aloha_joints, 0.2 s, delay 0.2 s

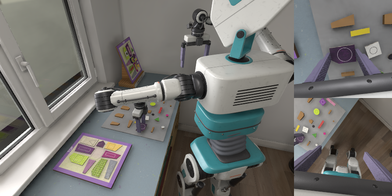R joints 117 6 -85 87 -63 98 -95, 370 40 1151, 0 0 -100, 0 -100 0, 128. L joints 43 85 -77 122 -112 64 100, 298 388 788, 0 0 -100, 86 -51 0, 73. Torso joints 389. Base. Camera -491 485 1590, 80 -14 -59, -21 -98 -4
[0.756, 1.488, -1.341, 2.123, -1.960, 1.120, 1.753, 0.57, 2.049, 0.102, -1.486, 1.524, -1.097, 1.712, -1.663, 1.00, 0.389, 0.000, 0.000, 0.000]

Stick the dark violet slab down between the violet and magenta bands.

[0.776, 1.519, -1.316, 2.154, -1.924, 1.152, 1.741, 0.54, 2.049, 0.102, -1.486, 1.524, -1.097, 1.712, -1.663, 1.00, 0.389, 0.000, 0.000, 0.000]
